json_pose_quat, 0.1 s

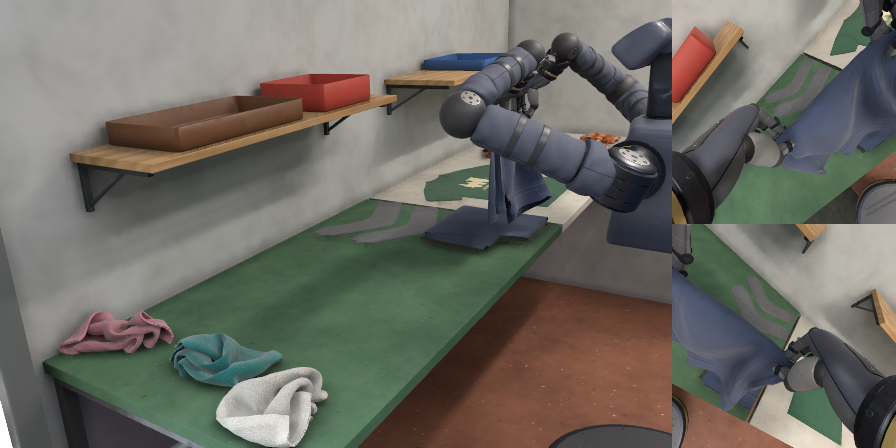R 449 -201 319, -5 0 -100, 99 13 -5, 0, tips 25 46 121, 20 61 127, 6 54 125, -12 49 121, -28 51 109. L 440 10 320, -4 1 -100, -99 14 4, 0, tips 23 -46 121, 21 -62 127, 6 -56 126, -12 -49 122, -28 -51 109. Base. Camera -243 1494 647, 60 -73 -32, -78 -62 -5
{"right": {"position": [0.449, -0.201, 0.319], "rotation": [0.015, -0.658, -0.753, 0.017], "gripper": 0.000, "thumb": [0.025, 0.046, 0.121], "index": [0.020, 0.061, 0.127], "middle": [0.006, 0.054, 0.125], "ring": [-0.012, 0.049, 0.121], "little": [-0.028, 0.051, 0.109]}, "left": {"position": [0.440, 0.010, 0.320], "rotation": [0.013, 0.656, -0.755, -0.018], "gripper": 0.000, "thumb": [0.023, -0.046, 0.121], "index": [0.021, -0.062, 0.127], "middle": [0.006, -0.056, 0.126], "ring": [-0.012, -0.049, 0.122], "little": [-0.028, -0.051, 0.109]}, "base": [0.000, 0.000, 0.000]}

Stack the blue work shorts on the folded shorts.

{"right": {"position": [0.433, -0.220, 0.310], "rotation": [0.016, -0.658, -0.753, 0.018], "thumb": [0.022, 0.079, 0.100], "index": [0.019, 0.029, 0.112], "middle": [0.005, 0.043, 0.119], "ring": [-0.013, 0.049, 0.122], "little": [-0.027, 0.051, 0.109]}, "left": {"position": [0.422, -0.008, 0.310], "rotation": [0.014, 0.656, -0.754, -0.018], "thumb": [0.022, -0.079, 0.100], "index": [0.019, -0.030, 0.113], "middle": [0.005, -0.043, 0.119]}, "base": [0.000, 0.000, -0.001]}
